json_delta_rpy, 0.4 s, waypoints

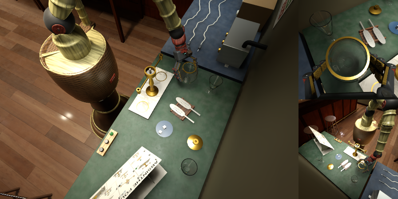R 619 212 932, 45 -32 -83, -57 -82 1, 120. Base. Camera 701 -433 1862, -23 39 -89, 91 40 -6

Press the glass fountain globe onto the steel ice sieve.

{"arm": {"position": {"x": -53.7, "y": -53.4, "z": 143.7}, "rotation": {"roll": 0.6, "pitch": 0.3, "yaw": 2.9}, "grip": 0.84}}
